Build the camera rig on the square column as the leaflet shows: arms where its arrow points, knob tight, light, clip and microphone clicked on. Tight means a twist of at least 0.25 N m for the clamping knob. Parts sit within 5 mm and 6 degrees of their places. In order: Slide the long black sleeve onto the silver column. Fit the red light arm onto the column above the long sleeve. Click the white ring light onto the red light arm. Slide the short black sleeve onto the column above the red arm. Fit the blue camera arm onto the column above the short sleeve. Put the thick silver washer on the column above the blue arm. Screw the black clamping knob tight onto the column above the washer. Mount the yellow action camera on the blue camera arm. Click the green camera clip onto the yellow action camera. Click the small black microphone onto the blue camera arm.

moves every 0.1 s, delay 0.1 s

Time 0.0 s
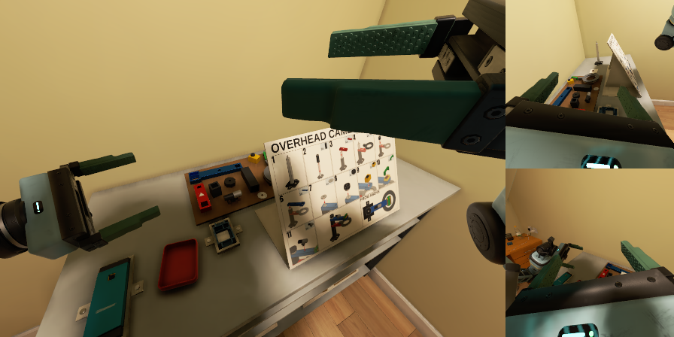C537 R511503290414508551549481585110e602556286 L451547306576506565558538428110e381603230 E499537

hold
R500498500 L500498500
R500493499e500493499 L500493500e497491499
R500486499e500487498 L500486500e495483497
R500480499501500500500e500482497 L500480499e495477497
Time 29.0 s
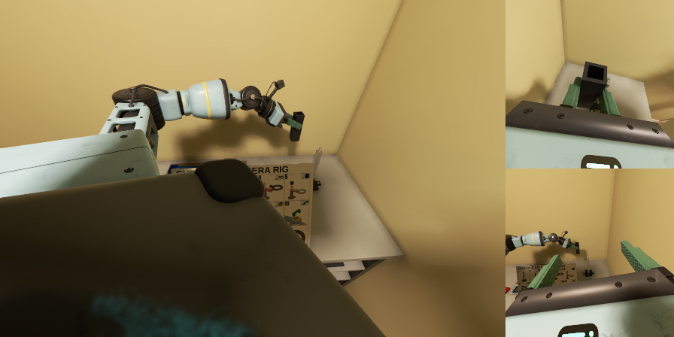C543 R573506261499508600598480503110e608562173 L547574394587548511512501401031e428545356 E557543

L542486474e527494509
L541501474500501500500
L535509479
L521517487
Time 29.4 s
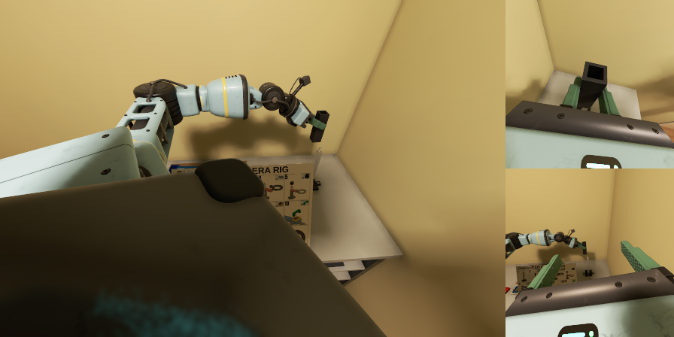C543 R573506261499508600598481503110e608562173 L564573384587548510510501401031e440544360 E557543

L510518493
L503517497
L501514499500501500500
L500508500
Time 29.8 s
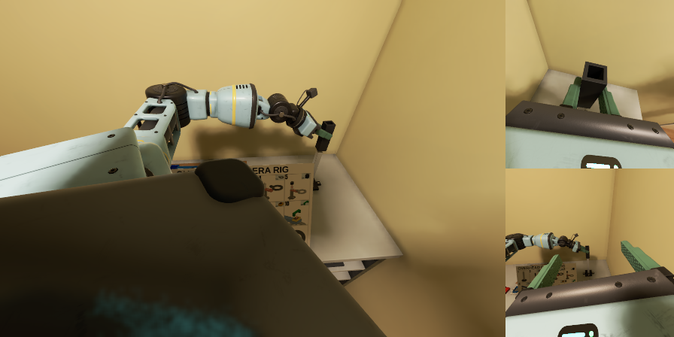C543 R573506261499508600598480503110e608562173 L567579382588547510510501401031e443545360 E557543

hold
hold
L499500501
hold
hold
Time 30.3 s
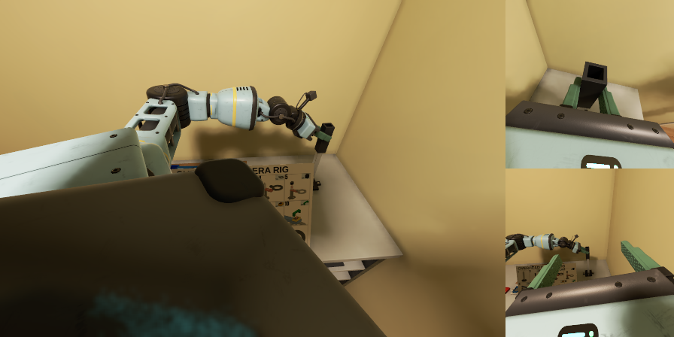C543 R573506261499508600598480503110e608562173 L567581382588547509510501400031e443546360 E557543

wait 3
L500501500
L500503500
L500504500
L500504500
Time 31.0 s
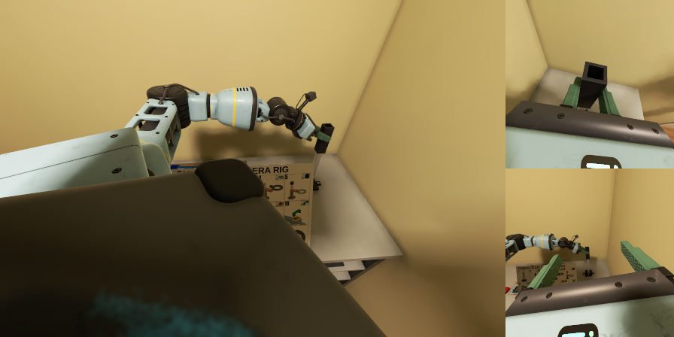C543 R573506261499508600598480503110e608562173 L567582382588547509510501400031e443546360 E557543

L500504500
L500504500
L500504499
hold
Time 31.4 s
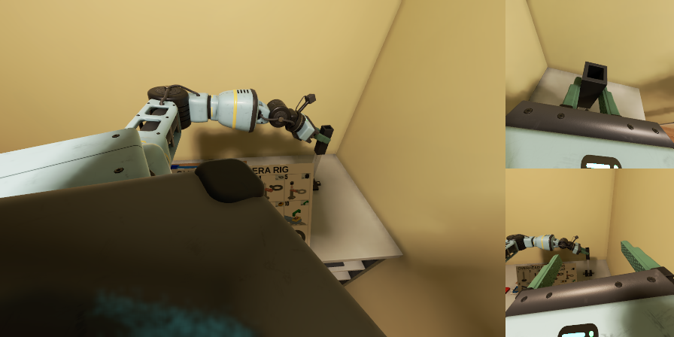C543 R573506261499508600598481503110e608562173 L567583382588547509510501400031e444547360 E557543

hold
hold
L500509500499499500500
L500519500499498500500
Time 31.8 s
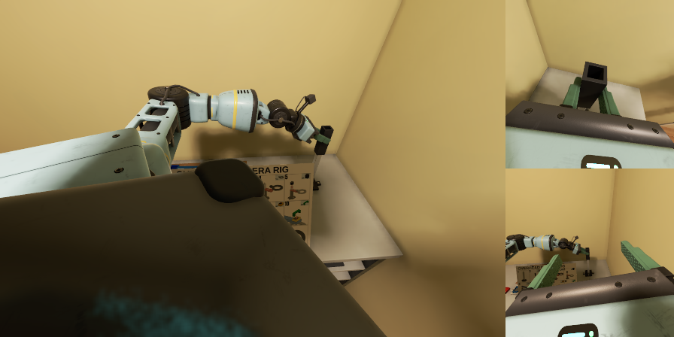C543 R573506261499508600598480503110e608562173 L567584382588547509510502400031e444547360 E557543

L500529499
L500535499
L499539499500499501500e508508501
L499540499
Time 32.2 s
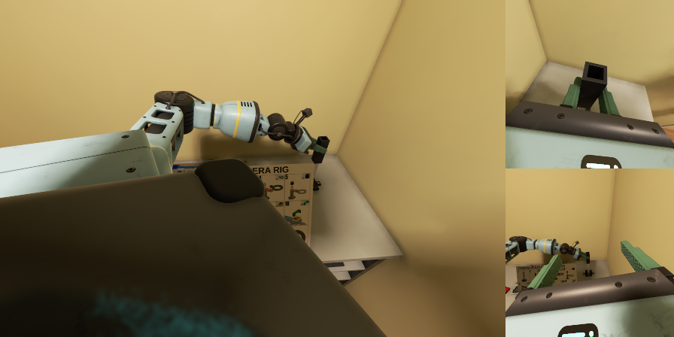C543 R573506261499508600598480503110e608562173 L567598382588546511512501401031e446550361 E557543

L499543499
L499552499
L499539499
L499524499
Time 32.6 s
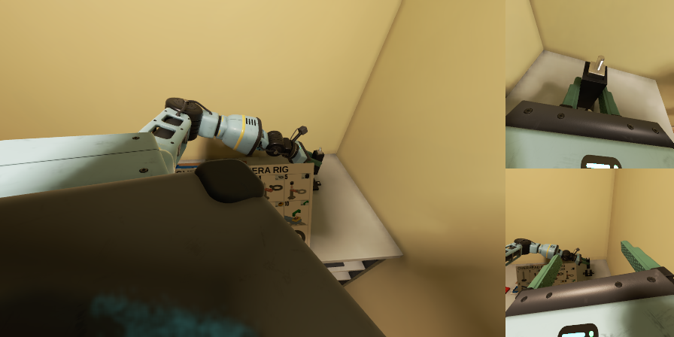C543 R573506261499508600598481503110e608562173 L567612382588546511512501401031e449555360 E557543

L499519499
hold
hold
hold
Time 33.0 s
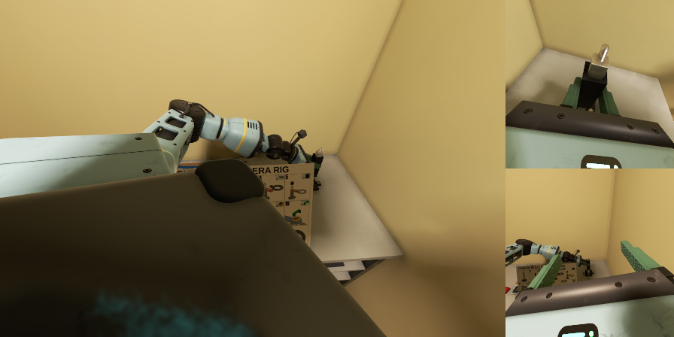C543 R574507261499508600598481503110e608562173 L567616382588546511512501401031e451556361 E557543

L499511499
L500517499
L500525500
L500533500
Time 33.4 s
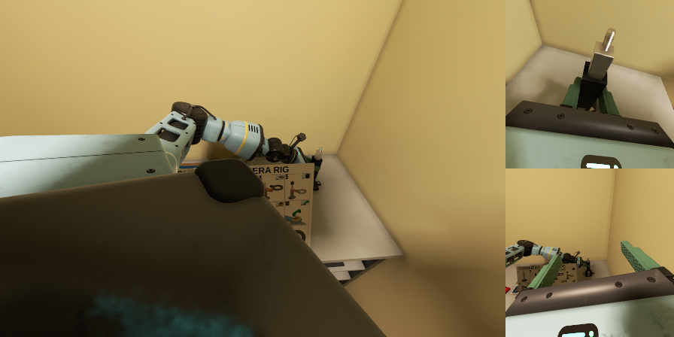C543 R573506261499508600598480503110e609562173 L568619382588546511512501401031e452558361 E557543

L500525500
L500512500
hold
hold
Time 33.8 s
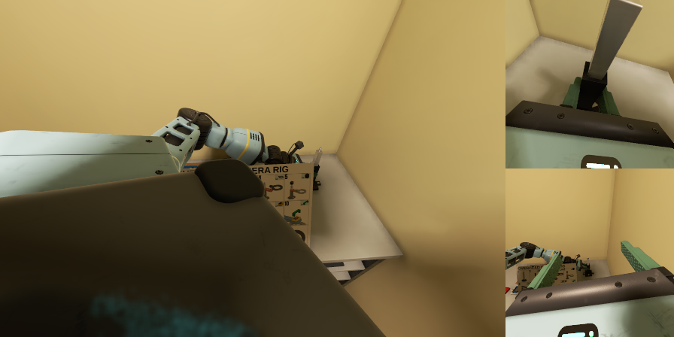C543 R573506261499508600598480503110e608562173 L567627382588546511512501401031e454562360 E557543

hold
L500503500500500502516
hold
hold
hold
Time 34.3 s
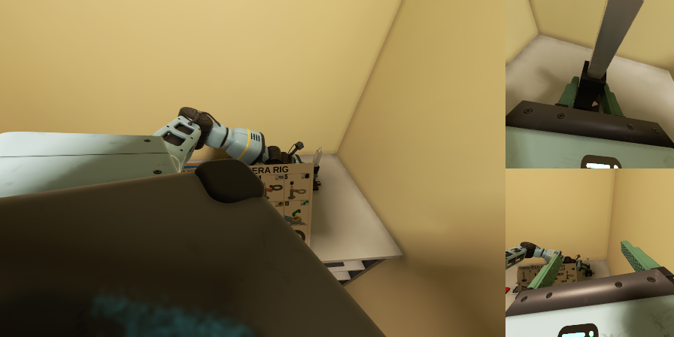C543 R573506261499508600598480503110e608562173 L567628382588547511511501401047e455562360 E557543

hold
hold
L492498499500500501500
L483495498499500503500
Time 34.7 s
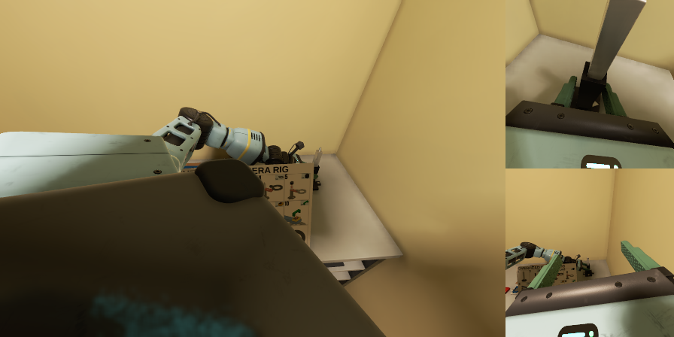C543 R573506261499508600598480503110e608562173 L567628382587548511512501401047e453561360 E557543

L471491498499500506500
L461488496499500509500e466480497
L451487494499500514500
L445488493499500518509
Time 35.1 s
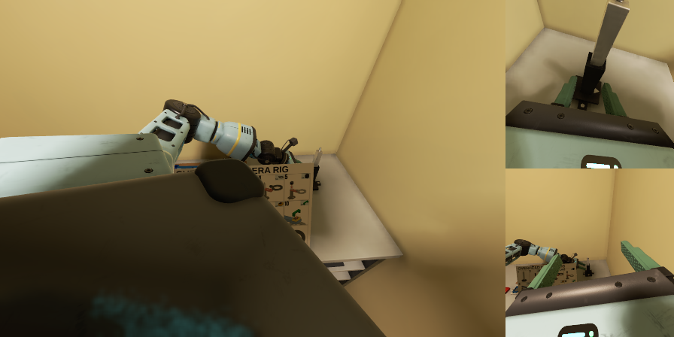C543 R573506261499508600598480503110e608562173 L555624381583555511512501401047e444556360 E557543

L440492495504503519500
L438498499509508517500
L437502502513512515500
L438504503514515514500
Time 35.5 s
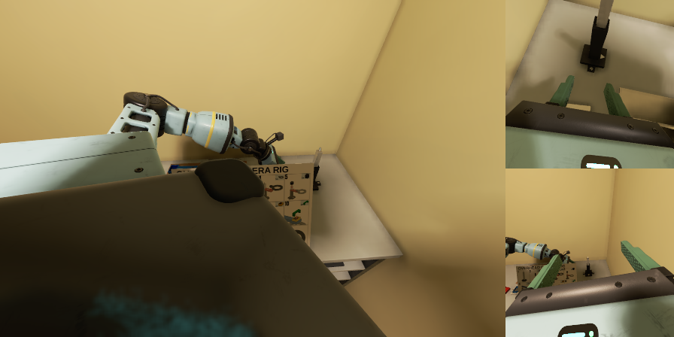C543 R573506261499508600598480503110e608562173 L527621380565575512504513401056e421548353 E557543

L438505503514516514500
L438505504514517514500
L437505504513517514500e468493476
L437505504512517514500e469493474
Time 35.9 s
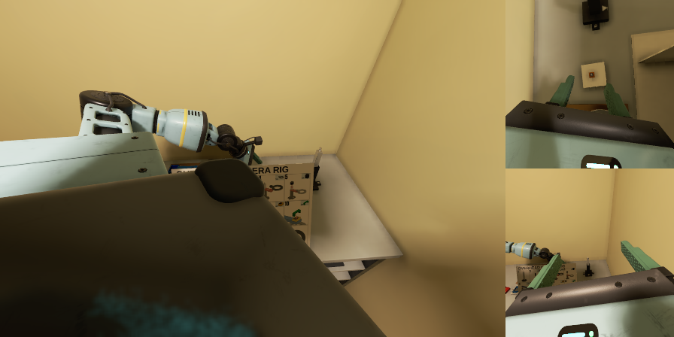C543 R573506261499508600598480503110e608562173 L503623381553583515480530407056e409545345 E557543

L438505503512518514500e471491473
L437505503511518515500e475490474
L438503504511518515500
L438504504510519514500
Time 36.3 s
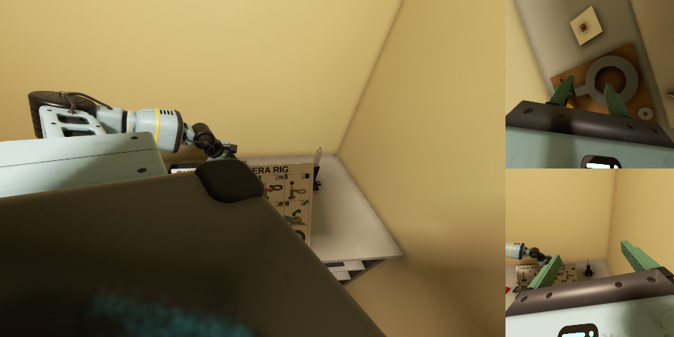C543 R573506261499508600598480503110e608562173 L473625383538591520447538425056e394540331 E557543

L437505504509519515500
L438503504508519515500e486489478
L437503504507519516500e488491479
L437504504506519516500e490490481
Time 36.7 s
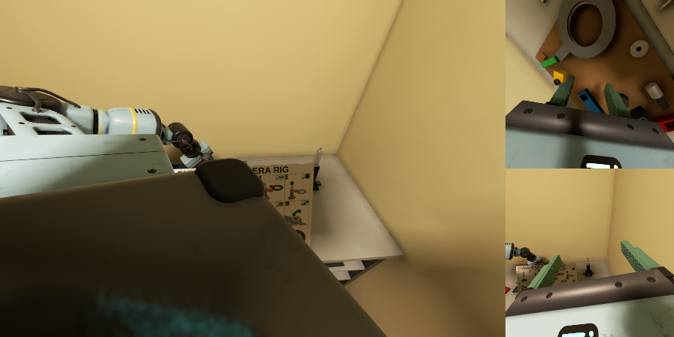C543 R574506261499508600598480503110e608562173 L449627385525594523423533445056e389535324 E557543

L437504503505519516500e492490483
L438503504505519516500e494490485
L441503504504519515500e496491488
L445502503503518514500e496494490
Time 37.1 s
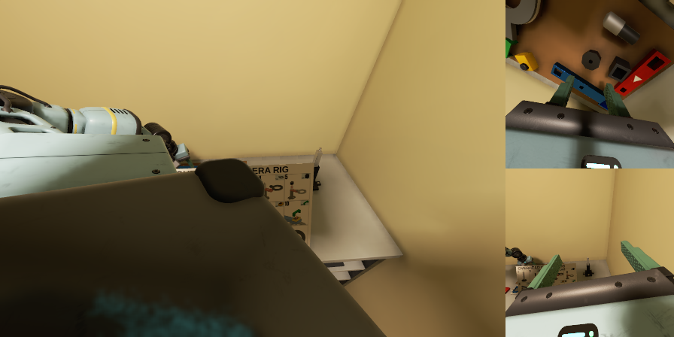C543 R573506261499508600598480503110e608562173 L421628386509596526405517472056e385531316 E557543

L459501503502513511500
L474502502501508507500
L488501501501504504500
L496500500
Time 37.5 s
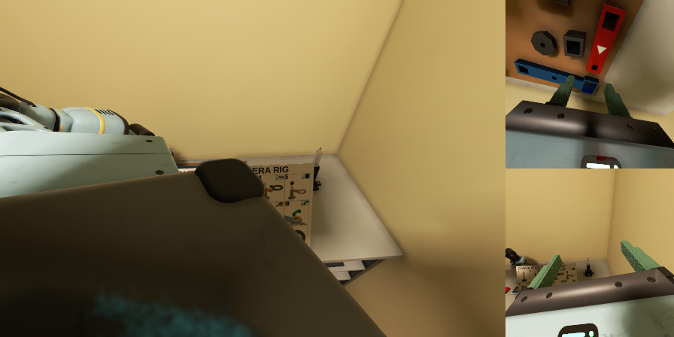C543 R573506261499508600598480503110e608562173 L402629387499596529400501493056e384529313 E557543

hold
hold
L500500500
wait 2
L500507500
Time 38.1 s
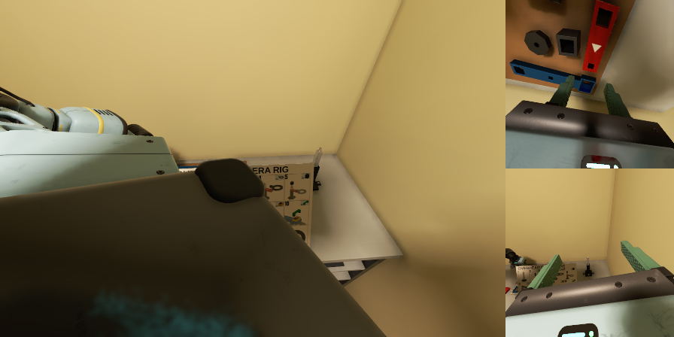C543 R573506261499508600598480503110e608562173 L402629387498596529400500493056e384529313 E557543

L501515500
L501524501
L501529501e505513514
L501526500e504514511
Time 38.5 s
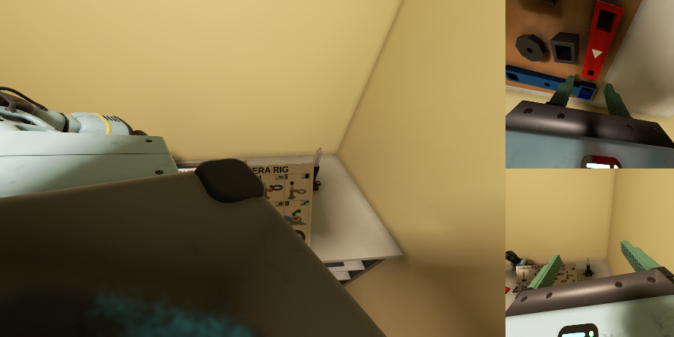C543 R573506261499508600598480503110e608562173 L402638388498596529400500493056e386533317 E557543

L501520500
L500513500
L500508500
L500504500
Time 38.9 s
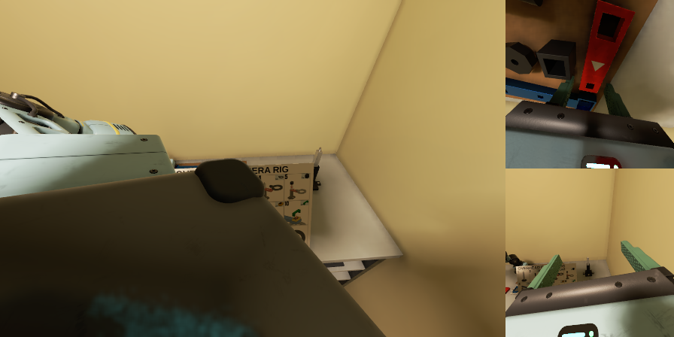C543 R573506261499508600598480503110e608562173 L403644388498596529400500493056e387535320 E557543

hold
hold
L499500500500500500460
L499500500500500500460
L500500500500500500460
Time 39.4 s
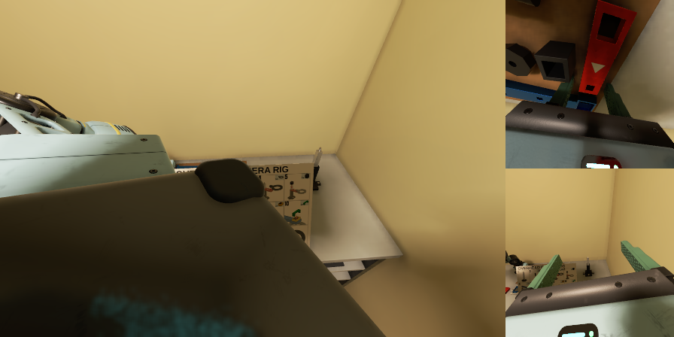C543 R573506261499508600598480503110e608562173 L402645388498596529400500493045e387536321 E557543

L501500500500500500462
hold
hold
L500500500
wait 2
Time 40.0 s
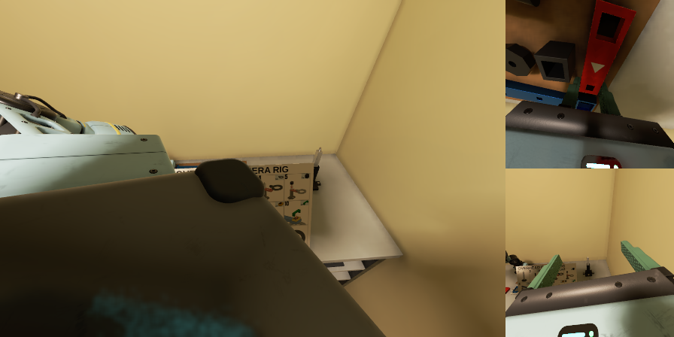C543 R573506261499508600598480503110e608562173 L403645388498596529400500493033e387536321 E557543

L500491500
L500481500
L501470499499499500500e493487485
L506462498499497499500e493486483
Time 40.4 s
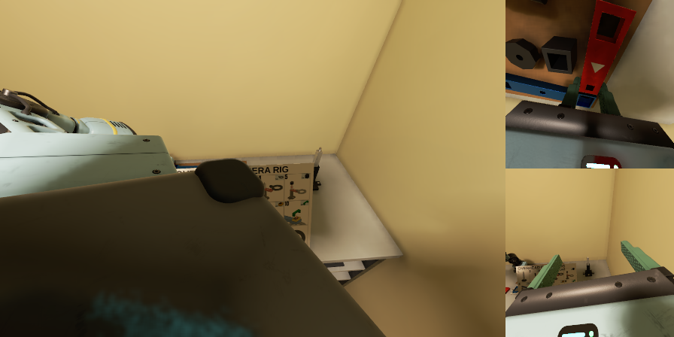C543 R573506261499508600598480503110e608562173 L403639387498596529400500493033e386534319 E557543

L520464496498488496500e497486489
L536473495496478493500e502491500
L547481494495472492500e505497509
L551486493495470492500e507502514
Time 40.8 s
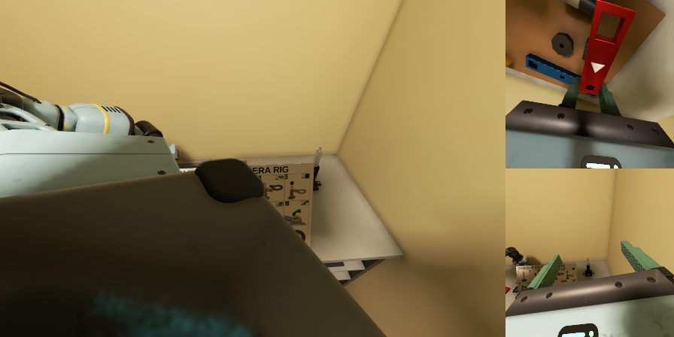C543 R573506261499508600598480503110e608562173 L413626386499597525405506470033e385528315 E557543

L551487492495468493500e508505516
L551487492494468494500
L551486492494468494500
L550487493495468494500
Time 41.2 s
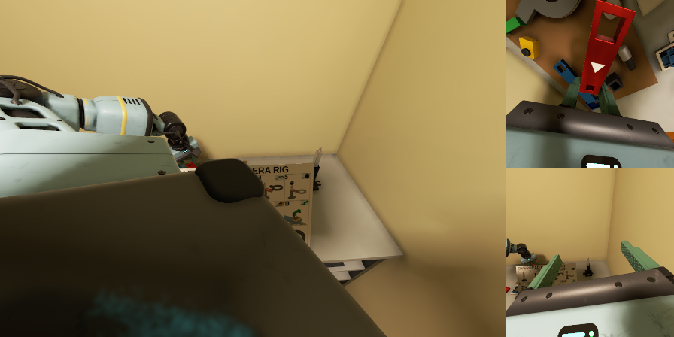C543 R573506261499508600598480503110e608562173 L438619382499599515434511426033e390530324 E557543

L551487492495468495500e516512524
L551487492494468496500e517515525
L552486492494468496500
L551486493494467497500
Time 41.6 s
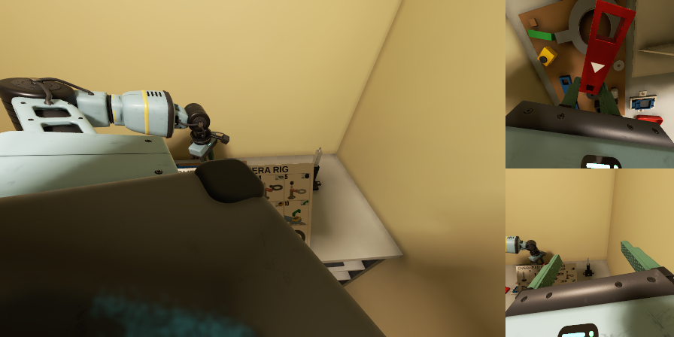C543 R573506261499508600598480503110e608562173 L460613378500600507476507403033e398536335 E557543

L550487493494467498500
L551487492494467499500
L551486492494468500500
L551486492494468500500
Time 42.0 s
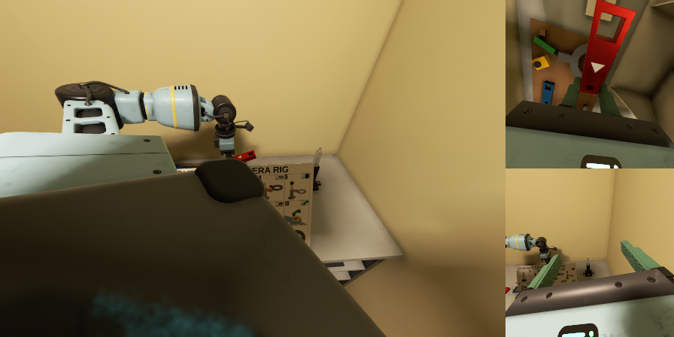C543 R573506261499508600598480503110e608562173 L480608375501600499519499402033e407540344 E557543

L550486492495468501500
L550486492495468501500
L551486493494468502500
L550487493494468503500e546507517
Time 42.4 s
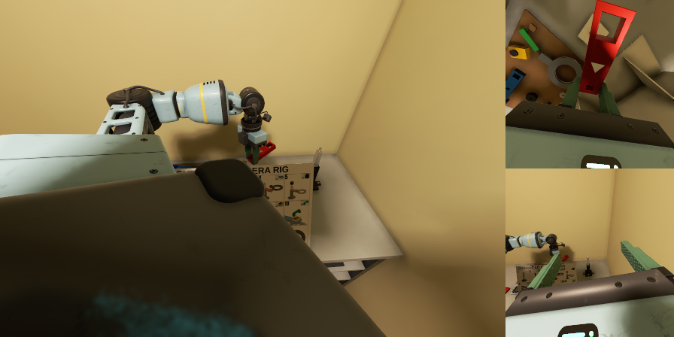C543 R573506261499508600598480503110e608562173 L501602372502600490562491422033e424546354 E557543

L551487492494468504500e547505514
L551485492494468504500
L550486492494468505500
L550486492494469506500
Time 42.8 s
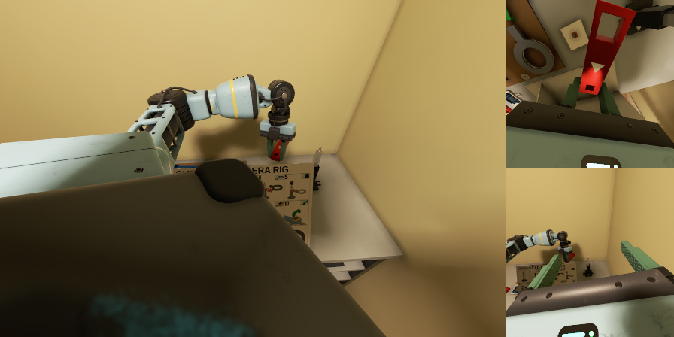C543 R573506261499508600598480503110e608562173 L523596368503598481591490460033e444549360 E557543

L549487493494470506500
L545488493495472506500
L533491495497479505500
L521494497498487503500
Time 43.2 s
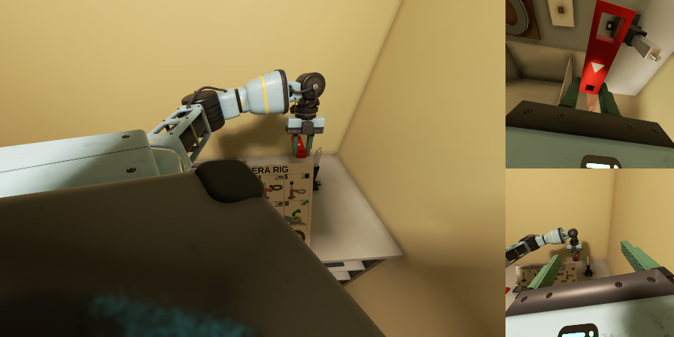C543 R573506261499508600598481503110e608562173 L543590365503596474600498502033e465549361 E557543

L510497499499494501500
hold
hold
hold
hold
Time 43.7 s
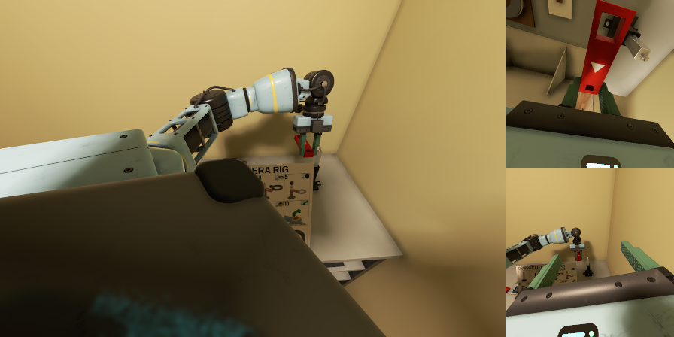C543 R573506261499508600598480503110e608562173 L547589365503596473599499510033e471549361 E557543

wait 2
L508500498
L520500495
L536499490
L545500487
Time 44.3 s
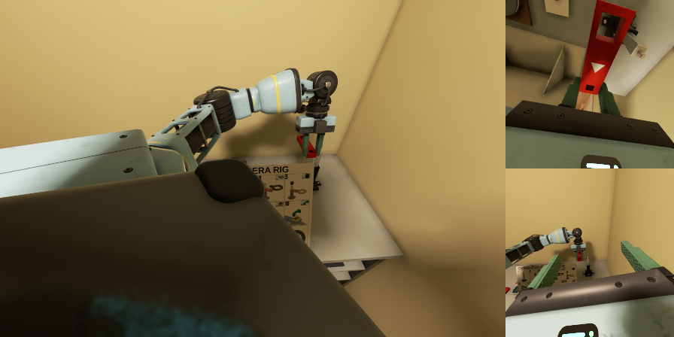C543 R573506261499508600598480503110e608562173 L551590364503596472599499510033e475549360 E557543

L538506489
L524511493
L510514498
L503515500
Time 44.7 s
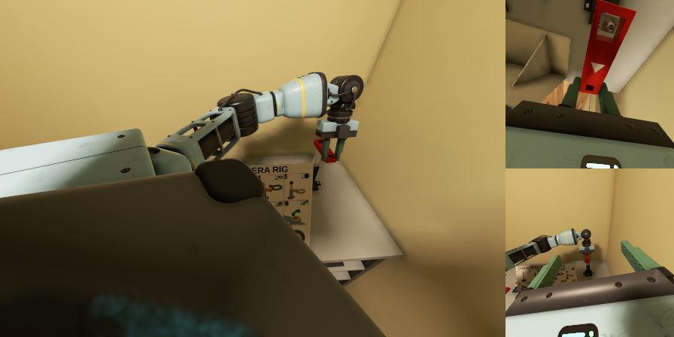C543 R573506261499508600598481503110e608562173 L567593359503596473599500510033e490550355 E557543

L500510500
L500503500
L500500500501500500500
hold
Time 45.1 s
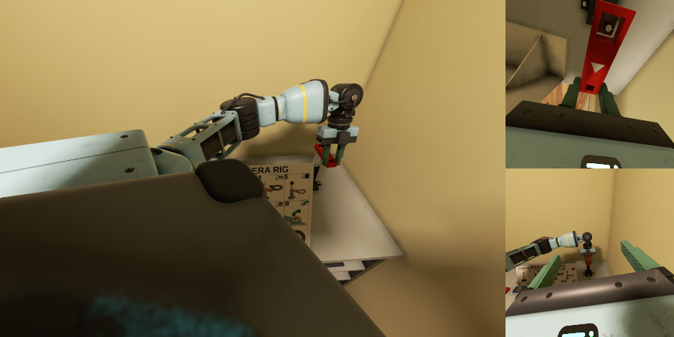C543 R573506261499508600598480503110e608562173 L567596359503596473599499510033e490551355 E557543

hold
hold
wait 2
L500501500
L500503500
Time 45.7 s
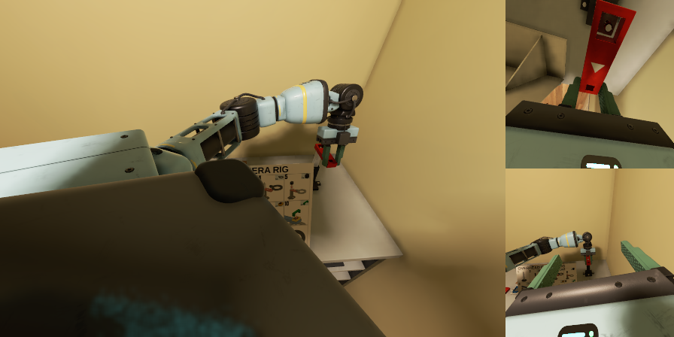C543 R573506261499508600598480503110e608562173 L567596359503596473599499510033e490551355 E557543

L500504500
L500504500
L500504500
L500503500
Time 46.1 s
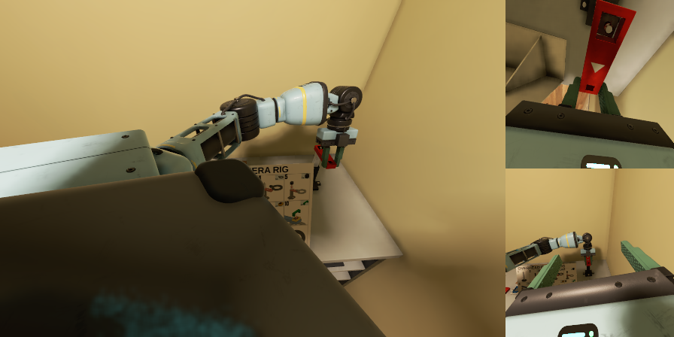C543 R573506261499508600598480503110e608562173 L567598359503596473599499510033e490552355 E557543

hold
hold
hold
hold
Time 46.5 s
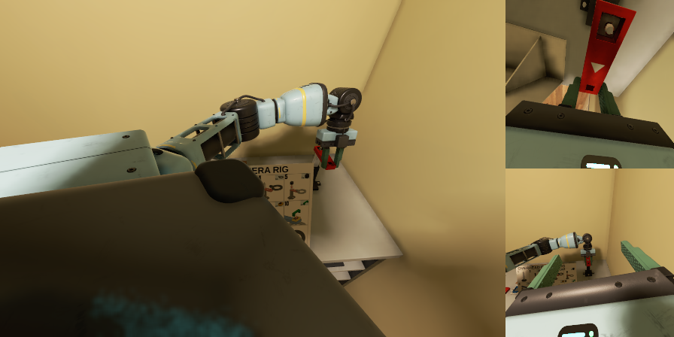C543 R573506261499508600598481503110e608562173 L567599359503596473599500510033e490552355 E557543

L500507500
L500517500
L500527500
L501536501
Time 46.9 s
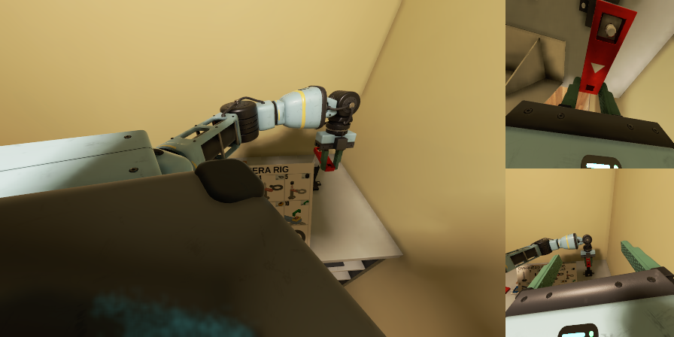C543 R573506261499507600598480503110e609562174 L567602360504597474600498509033e491554355 E557543

L503539501
L503542501
L503544501
R506502506 L504503504500500500500
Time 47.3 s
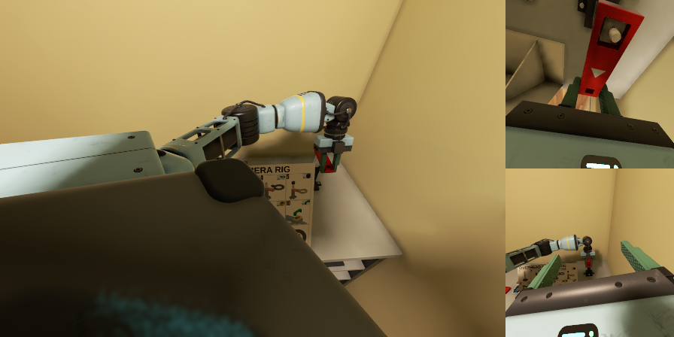C543 R574507261499508600598481503110e609563174 L568607361503596473600498507033e492557356 E557543

R504499505
L505492504500500499500
hold
hold
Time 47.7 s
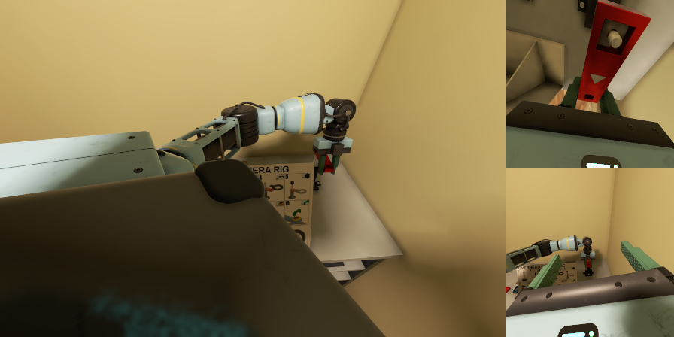C543 R573507261499508600598481503110e608562173 L567605359503596472600499508034e490556355 E557543

L503494503499501499500
L504492503496500499500
L504492503495500499500
L504493503496500500500
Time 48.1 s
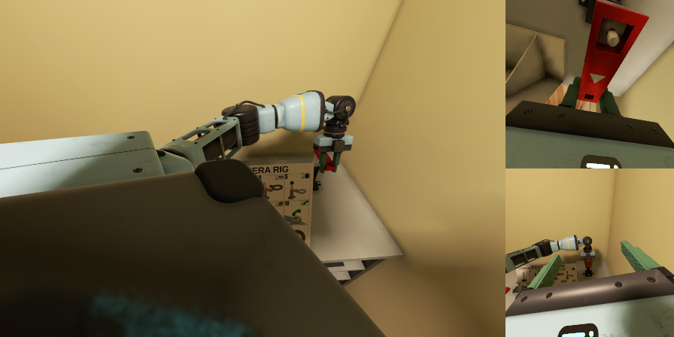C543 R573506261499508600598480503110e608562173 L567604359504594465600499510033e491556354 E557543

L503494503498501500500
hold
hold
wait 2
L503497504502501499500
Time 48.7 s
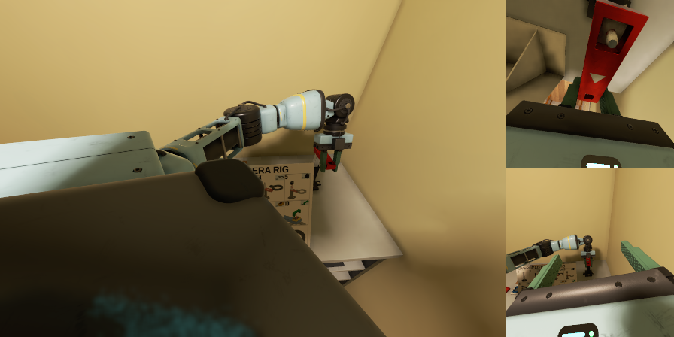C543 R573506261499508600598480503110e608562173 L568603359504593462599500510033e493556354 E557543

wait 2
L502499503
L501501502503501498500
L501503502
L501504501
L501505501500502499500
